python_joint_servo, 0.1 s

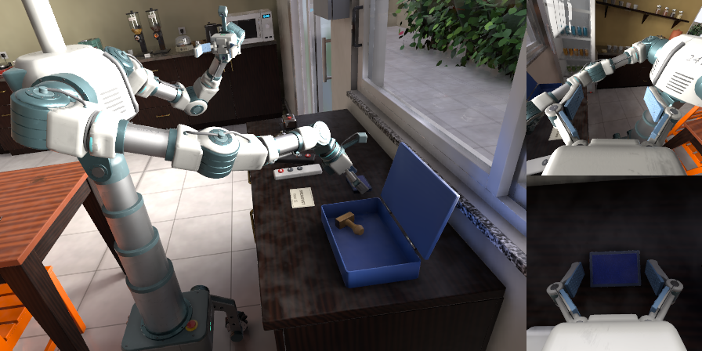R joints 66 1 -75 39 -145 53 51, 733 -39 13, 60 0 -80, -2 -100 -1, 96. L joints 38 37 -8 116 -47 82 -33, 353 133 412, -29 -96 -7, -96 28 9, 96. Torso joints 468. Camera 425 -899 582, 2 87 -50, 99 -9 -12
right.servo_j([1.144, 0.014, -1.307, 0.688, -2.527, 0.916, 0.891])
right.gripper.move(0.096)
left.servo_j([0.670, 0.646, -0.132, 2.018, -0.814, 1.438, -0.578])
left.gripper.move(0.096)
torso.move(0.468)

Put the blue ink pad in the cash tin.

right.servo_j([1.143, 0.013, -1.308, 0.686, -2.528, 0.915, 0.890])
